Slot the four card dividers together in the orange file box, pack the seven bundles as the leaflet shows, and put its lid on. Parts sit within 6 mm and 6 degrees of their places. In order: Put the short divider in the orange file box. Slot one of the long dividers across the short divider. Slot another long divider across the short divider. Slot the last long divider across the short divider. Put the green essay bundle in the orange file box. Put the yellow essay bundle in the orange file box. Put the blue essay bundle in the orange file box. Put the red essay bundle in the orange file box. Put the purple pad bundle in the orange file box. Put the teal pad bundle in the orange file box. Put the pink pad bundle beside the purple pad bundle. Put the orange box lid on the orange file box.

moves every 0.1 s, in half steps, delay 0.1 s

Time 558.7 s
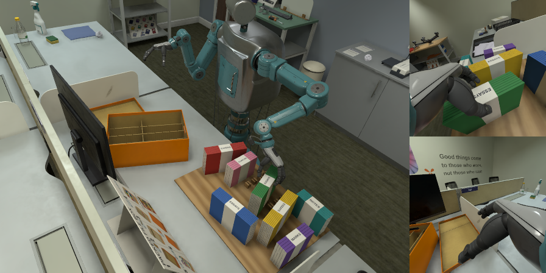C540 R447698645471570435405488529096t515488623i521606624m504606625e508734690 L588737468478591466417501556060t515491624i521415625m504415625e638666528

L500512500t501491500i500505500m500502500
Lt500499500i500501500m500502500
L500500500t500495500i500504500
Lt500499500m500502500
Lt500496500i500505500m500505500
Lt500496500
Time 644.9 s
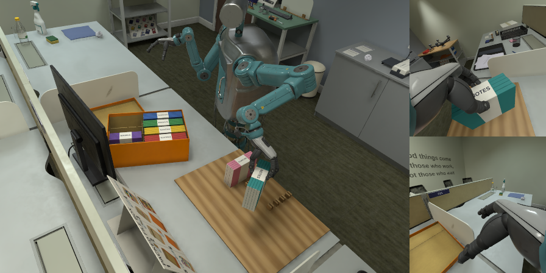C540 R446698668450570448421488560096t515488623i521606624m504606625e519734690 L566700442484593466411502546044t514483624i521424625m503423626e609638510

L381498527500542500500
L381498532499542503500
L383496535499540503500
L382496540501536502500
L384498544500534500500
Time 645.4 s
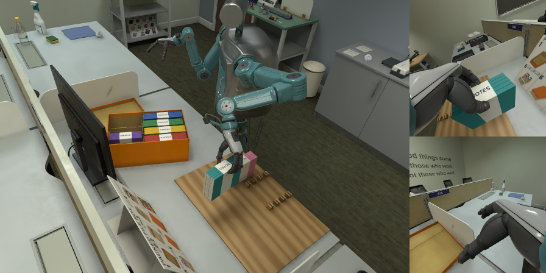C540 R446698668450570448421488560096t515488623i521606624m504606625e519734690 L533701450472593474435502576044t514483624i521424625m503423626e600642502

L385498547500532500500
L387498551501528502500
L387496556501524502500
L389498561500522500500
L392498564500520500500
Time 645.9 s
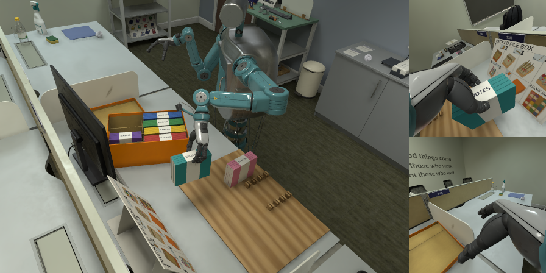C540 R446698668450570448421488560096t515488623i521606624m504606625e519734690 L502701464467593483457501590044t514483624i521424625m503423626e582653493

L396498567501518502500
L398498572501516502500
L399498576498514501500e387568514
L401498580498512501500e385554526
L405496585501510502500e389534535
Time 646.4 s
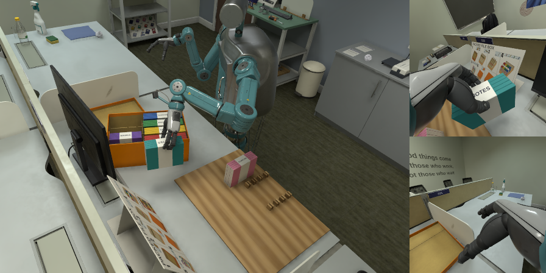C540 R446698668450570449421488560096t515488623i521606624m504606625e519734690 L471702485465593488472502596044t514483624i521424625m503423626e548676493

L409498588501508502500e400500535
L412496591499506503500e402478540
L415496593500506500500t504477495i500515497m501509497e408470544
L419496598500506500500e410472554
L426496600501504502500e415476561
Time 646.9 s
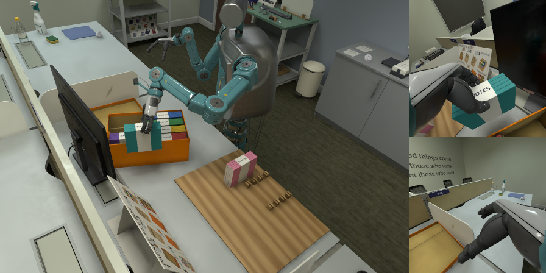C540 R446698668450570449421488560096t515488623i521606624m504606625e519734690 L450702507464593490477501597044t515483624i521424625m504423625e526674502

L431496604501504502500e422474567
L434498607e424478577
L440496611e429484585
L443496614500502500500e438478591
L446494615e441474602
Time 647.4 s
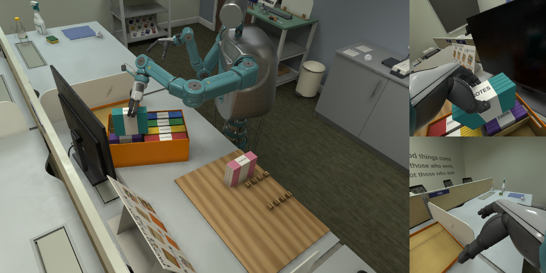C540 R446698668450570448421488560096t515488623i521606624m504606625e519734690 L431703536464593491479501598044t516483624i521424625m504424625e504669522

L447496613e450482609
L454496603501502502500e461490605
L461496588t501476495e473492598
L473496561e483494574
L485496537e492496544
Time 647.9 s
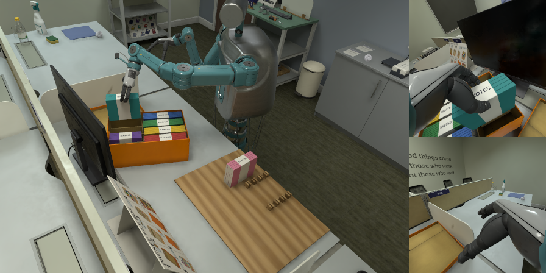C540 R446698668450570448421488560096t515488623i521606624m504606625e519734690 L419703563464593492480501598044t516483624i521424625m504424625e492665550

L493496516e497498519
Le500498504
hold
hold
hold
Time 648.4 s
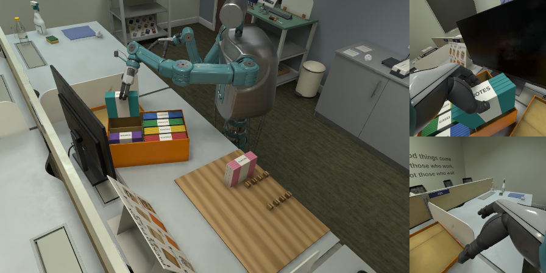C540 R446698668450570448421488560096t515488623i521606624m504606625e519734690 L417703566463593492481501598044t515483624i521424625m504423625e491665556

hold
hold
L503504503498498501500
L506514504499498503500
L507528506499498503500
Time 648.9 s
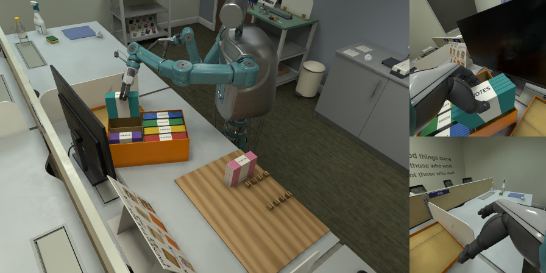C540 R446698668450570448421488560096t515488623i521606624m504606625e519734690 L417704566463593491480502598044t514483624i521424625m504423625e491665557

L505536502500498504500
L503546503499500507500
L503548503499500507500t504476495m500509498
L503544503498500505500
L501538502499500503500e503516501
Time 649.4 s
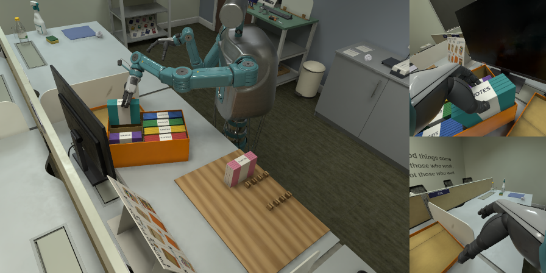C540 R446698668450570448421488560096t515488623i521606624m504606625e519734690 L418716567459591490479501598044t515483624i521424625m504423625e491672555

L500542500502500499500e500516506
L499546498502500495500e502520510
L499550498501500493500e502522514
L499546498500500494500e501520519
L502532499500500496500e501514513
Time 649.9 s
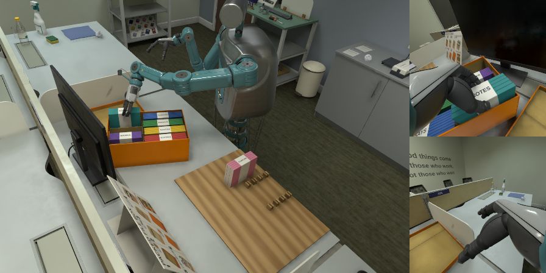C540 R446698668450570448421488560096t515488623i521606624m504606625e519734690 L418730566462592491479501598044t515483625i521424625m504423625e492678558

L502514499e502506504
hold
L500498500
hold
hold
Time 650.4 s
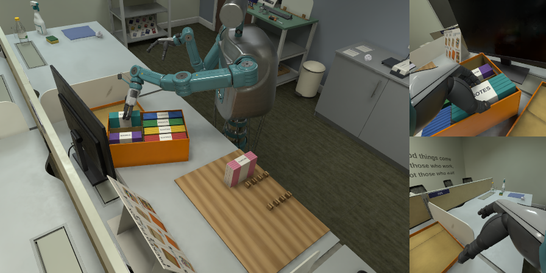C540 R446698668450570448421488560096t515488623i521606624m504606625e519734690 L418734566463592491479502598044t516483625i521424625m504423625e492680560

L501498502t501482496i500511498m500507498
Lt500494499i500504499m500502499
Lt500501500i500499500m500499500
Lt500501500m500499500
Lt501501500i500498500m500498500
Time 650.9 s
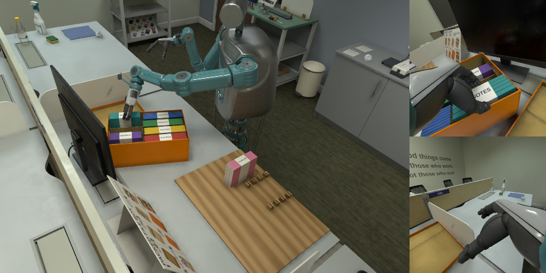C540 R446698668450570448421488560096t515488623i521606624m504606625e519734690 L417733566463592491479502598046t515484624i521423625m504423625e492680560

Lt500505500i500495500m500495500
Lm500496500
hold
Lt500501500
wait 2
L500480500
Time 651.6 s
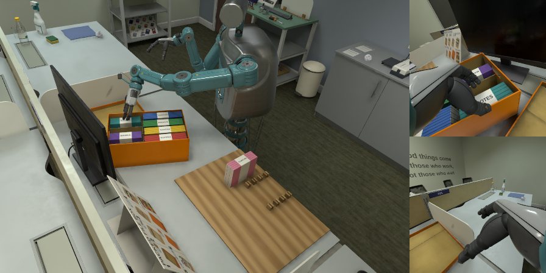C540 R446698668450570448421488560096t515488623i521606624m504606625e519734690 L418733566463592491479502598055t515488624i521419625m504418625e492680560

L503460497t500502500i500497500m501497500
L508460488504504500500t500504500i500495500m501495500
L513474475508508499500t500504500
L524486453512510497500
L539496432512510497500e530496390
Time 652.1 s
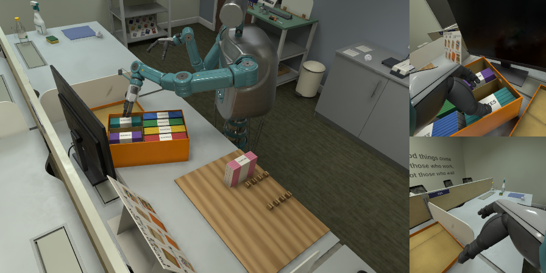C540 R446698668450570448421488560096t515488623i521606624m504606625e519734690 L419726564463593494482499598062t515491624i521414625m504414625e493677552

L554502415514508497500e548496376
L565502406514506497500
L576500406513504495500
L584502411515502494500
L593502421515500494500
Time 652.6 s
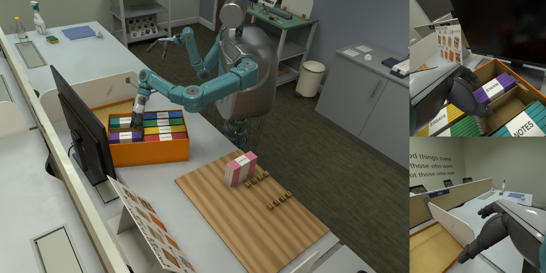C540 R446698668450570448421488560096t515488623i521606624m504606625e519734690 L437726540465593509489486598064t515492624i521414625m504414625e511677515

L600502428513500495500e593490416
L605502435512498493500
L607500440511498491500
L610500446511496489500
L610502452509494490500
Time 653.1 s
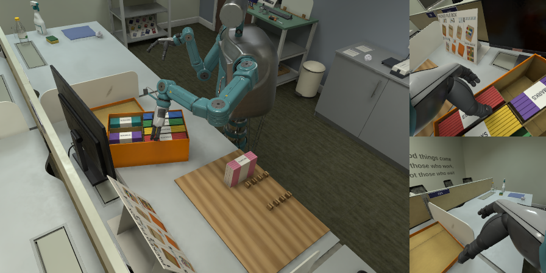C540 R446698668450570448421488560096t515488623i521606624m504606625e519734690 L465726522470593519487476596064t515492624i521414625m504414625e539674496

L612502456506494489500
L613502460505494487500
L615500463504492483500
L616500467501490482500
L616500472501490480500
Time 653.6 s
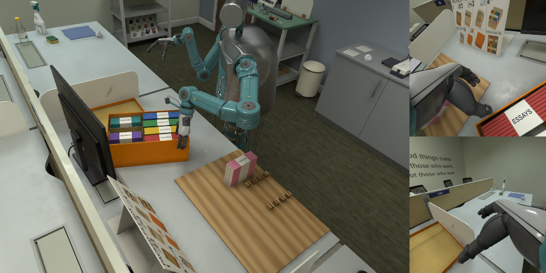C540 R446698668450570448421488560096t515488623i521606624m504606625e519734690 L496726512479595522478473594064t515492624i521414625m504414625e566667490

L617500473499490477500
L617502475500488474500e578476511
L617502480499486472500
L616500482499486470500
L617500484497486467500
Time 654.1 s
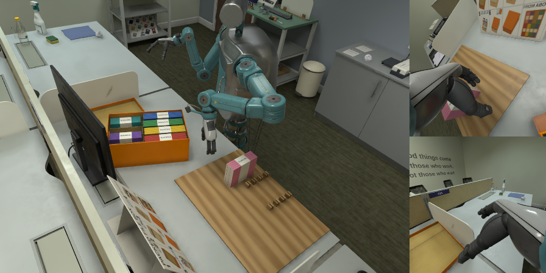C540 R446698668450570448421488560096t515488623i521606624m504606625e519734690 L525726506495598521464479591064t515492624i521414625m504414625e584661492

L615502485498482464500
L611502486500480463500e532458519
L598500486501482465500e516446517
L582500488500484468500e500450511
L555500492501486476500e492466506
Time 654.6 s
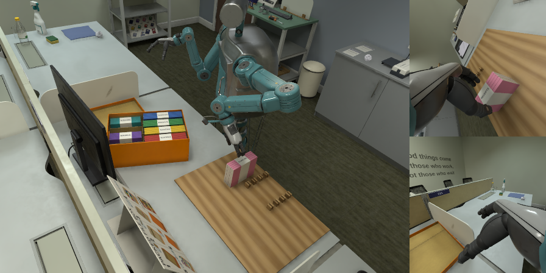C540 R446698668450570448421488560096t515488623i521606624m504606625e519734690 L556727502523595521446494584064t515492624i521414625m504414625e596650498

L530500494501490487500e494480502
L514500497501496493500e492488501
L506500498e494490500
Le496494500
hold
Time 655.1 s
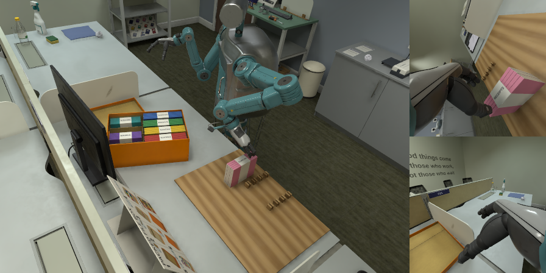C540 R446698668450570448421488560096t515488623i521606624m504606625e519734690 L565727501533591524440500580064t515492624i521414625m504414625e594644499

hold
hold
hold
L499514503
L499530503
L498548501499500498500
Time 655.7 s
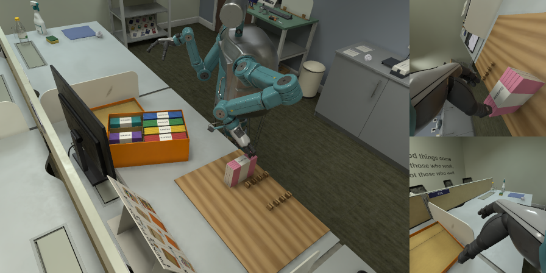C540 R446698668450570448421488560096t515488623i521606624m504606625e520734690 L565728501533591524440500580064t515492624i521414625m504414625e593644498

L498556501
L497550499
L500540500t500497500i500503500m500503500
L500530500i500502500m500501500
L500524500t501489500i500507500m500503500
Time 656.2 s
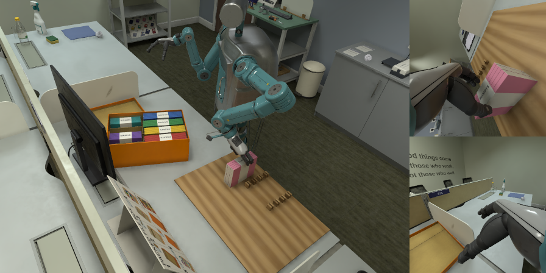C540 R446698668450570448421488560096t515488623i521606624m504606625e519734690 L564740501533591524440501580063t515492624i521414625m504414625e586651494

L500514500t500497500i500503500m500504500
L500504500t500492500i500506500
Lt500502500i500499500
Lt500499500i500502500m500502500
L500500500t500501500i500501500m500505500
Lt500501500i500501500
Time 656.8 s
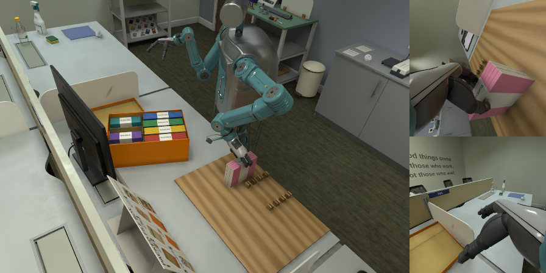C540 R446698668450570448421488560096t515488623i521606624m504606625e520734690 L564743501533591524440501580049t515485625i521420625m505421625e585652494

Lm500502500
Lt500492499i500505499m500502499
Lt501482497i500511498m500505498
Lt502476495i500515498m500508498
hold
Lt501477495i499516497m500510498
Li499516497
hold
Lt502477495
hold
L500498500
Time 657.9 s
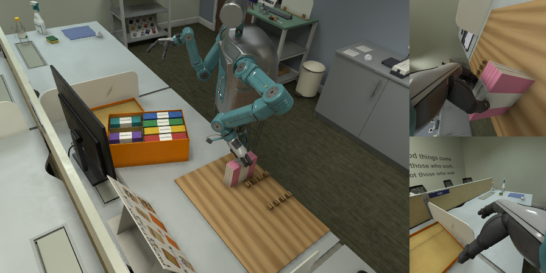C540 R446698668450570448421488560096t515488623i521606624m504606625e520734690 L564744501533591524440501580044t515482624i521423625m504422625e585652494

L500492500
L500478500
L500446500
L498418501
L500402500
L500402500e531438533
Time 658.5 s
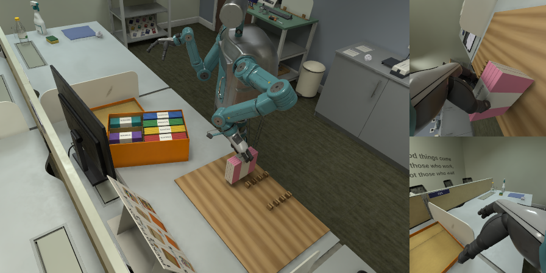C540 R446698668450570448421488560096t515488623i521606624m504606625e519734690 L564734501533591524440501580044t517482624i521423625m504423625e589647496

L500404500e516422539
L500404500t499476494m500508498e506412547
L498408501500502500500e510422550
L491416499500506500500e514448540
L477436497500516500500e506476519
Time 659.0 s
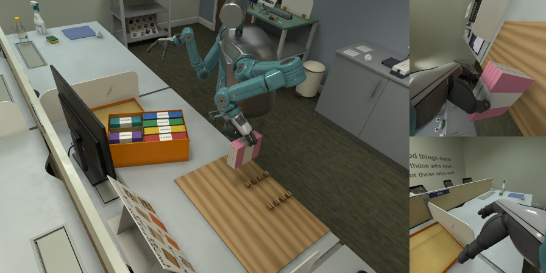C540 R446698668450570448421488560096t515488623i521606624m504606625e519734690 L564709501533591523440501580044t516482624i521423625m504423625e595627507

L463458494500528500500e488482507
L449480493500542500500e470486500
L440492492500550500500e466498490
L436498492502552499500e473518477
L436500492500552500500e477530471
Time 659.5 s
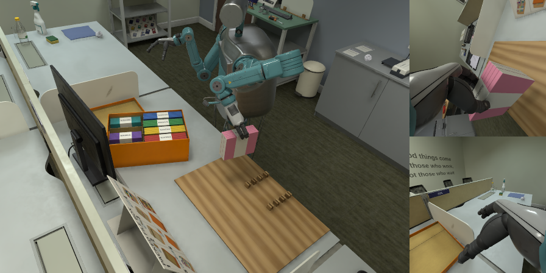C540 R446698668450570448421488560096t515488623i521606624m504606625e519734690 L554699499539591512467502594044t516482624i521423625m504423625e591623509

L436500492500552500500
L439498493500552500500
L439496493501552502500
L439496493501552502500
L439498493500552500500
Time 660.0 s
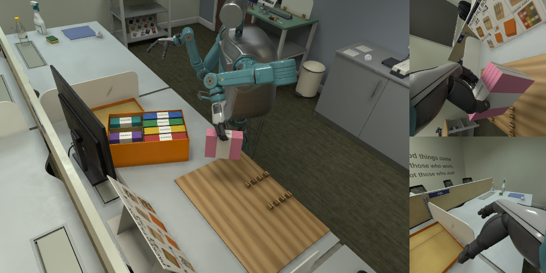C540 R446698668450570448421488560096t515488623i521606624m504606625e519734690 L537700496540591493515501599044t516482624i521423625m504423625e586628503

L438498496500554500500
L440498497501554502500
L440496497501552502500
L440496497500552500500
L438496497499552503500
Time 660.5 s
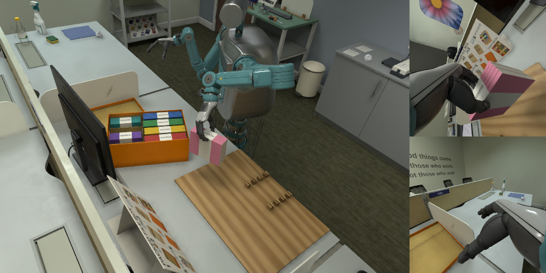C540 R446698668450570448421488560096t515488623i521606624m504606625e519734690 L520700494532591475560501580044t516482624i521423625m504423625e585631501

L441496498499552503500
L442496500501552502500
L442498500500552500500
L440498501501554502500
L440498501501554502500
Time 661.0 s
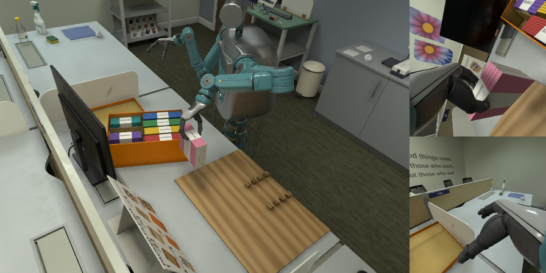C540 R446698668450570448421488560096t515488623i521606624m504606625e519734690 L502701492515591461593501538044t516482624i521423625m504423625e585635499

L442496500501552502500
L441496503500552500500
L439496504500554500500
L438498506502554499500
L436496507501552502500
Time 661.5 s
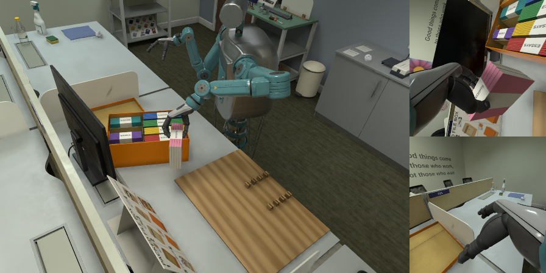C540 R446698668450570448421488560096t515488623i521606624m504606625e519734690 L487701493497591459600501494044t516482624i521423625m504423625e581639497

L434496508501552502500t499476494
L435496510500552500500
L443496508500546500500
L455496506498536501500e444654491
L463496505498530501500e435642505
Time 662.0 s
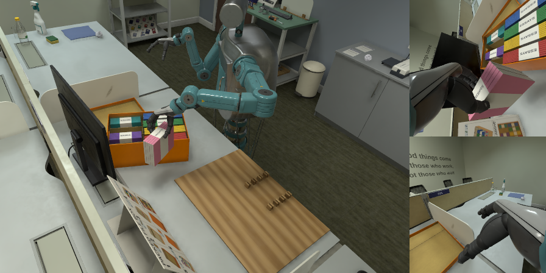C540 R446698668450570448421488560096t515488623i521606624m504606625e519734690 L468702494478592467585501447044t515482624i521423625m504423625e567668490

L451494512499536503500
L436498518500546500500
L423496528500552500500
L417496534498554501500
L416496543498550501500
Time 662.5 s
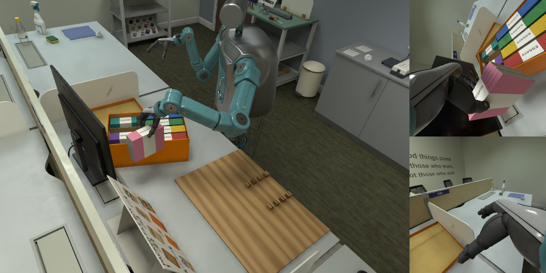C540 R446698668450570448421488560096t515488623i521606624m504606625e519734690 L451702499467592479558502418044t515482624i521423625m504423625e539686498

L416496552498546501500
L421496565499540503500
L429496579499534503500
L446496574498524501500
L464494554498514501500
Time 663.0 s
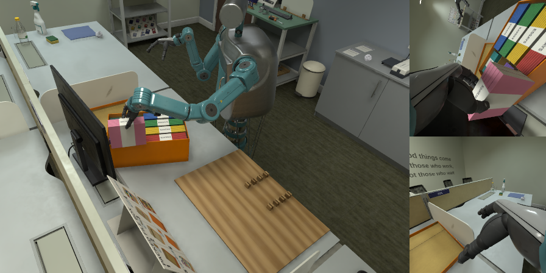C540 R446698668450570449421488560096t515488623i521606624m504606625e519734690 L431703514461592492525502403044t514482624i521423625m504423625e516682511

L482494529
L494494511
hold
hold
hold
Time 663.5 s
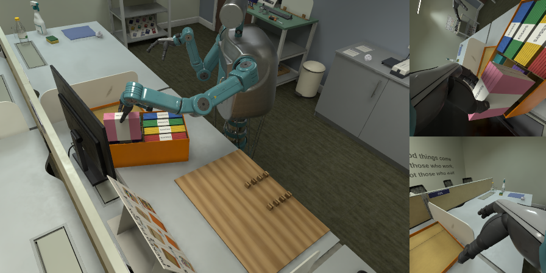C540 R446698668450570448421488560096t515488623i521606624m504606625e519734690 L426703522460591493519501402044t514482624i521423625m504422625e511680516

hold
Lt501477494
hold
hold
L499504498502500499500
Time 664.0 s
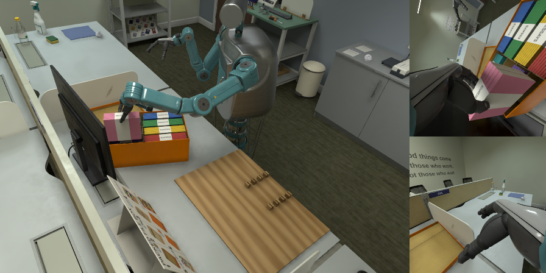C540 R446698668450570448421488560096t515488623i521606624m504606625e519734690 L426703522460591493519501402044t515482624i521423625m504423625e511680516

L499516498
L501526497
L502534499501500502500
L504544498500498506500
L506550498499500509500
